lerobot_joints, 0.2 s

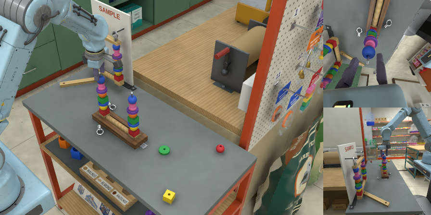R joints 5 30 21 104 -27 57 -114, 542 98 226, -1 3 -100, -87 -50 0, 44. Torso joints 577. Camera -66 -765 963, 57 51 -65, 68 -73 2
{"j1.pos": 4.6, "j2.pos": 29.9, "j3.pos": 21.2, "j4.pos": 103.6, "j5.pos": -26.6, "j6.pos": 57.3, "j7.pos": -113.5, "grip.pos": 61, "t1.pos": 577.1}

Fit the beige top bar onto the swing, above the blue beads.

{"j1.pos": 3.0, "j2.pos": 27.9, "j3.pos": 21.3, "j4.pos": 103.0, "j5.pos": -28.2, "j6.pos": 60.0, "j7.pos": -113.7, "grip.pos": 53, "t1.pos": 577.0}
